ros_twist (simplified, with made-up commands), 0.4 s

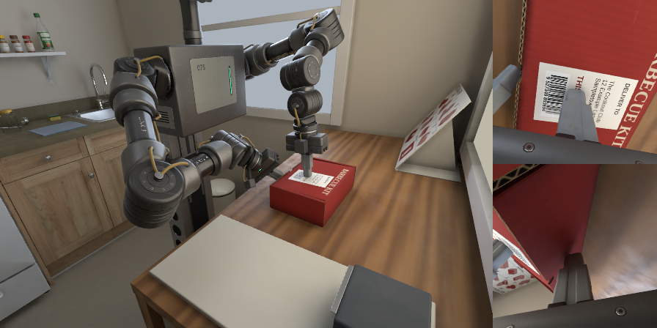R 405 -16 46, 48 61 -63, -69 -18 -70, 0. L 485 -17 88, 9 0 -100, 99 -4 9, 0. Base. Camera 733 -659 431, -54 73 -42, 81 58 -5

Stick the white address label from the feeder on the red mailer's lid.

right_twist: {linear: {x: 0.000, y: 0.000, z: 0.000}, angular: {x: 0.00, y: 0.00, z: 0.00}}
right_gripper: {position: 0.000}
left_twist: {linear: {x: -0.032, y: 0.003, z: 0.002}, angular: {x: 0.00, y: 0.00, z: 0.00}}
left_gripper: {position: 0.000}
cmd_vel: {linear: {x: 0.000, y: 0.000}, angular: {z: 0.000}}
